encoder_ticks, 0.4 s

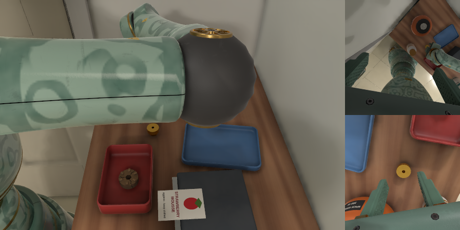R joints 92 27 -106 106 -127 88 -25, 427 -94 869, 0 -1 -100, -99 16 -1, 50. L joints 156 -3 -147 29 -127 -162 93, 484 134 1420, 7 0 -100, 0 -100 0, 110. Torso joints 323. Camera 205 -538 1339, 38 61 -69, 84 -54 -1
3092,2359,840,3257,606,3048,1759,50,3827,2018,380,2383,609,208,3103,110,323

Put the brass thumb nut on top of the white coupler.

3086,2360,834,3255,607,3039,1738,50,3826,2017,380,2383,609,208,3103,110,323
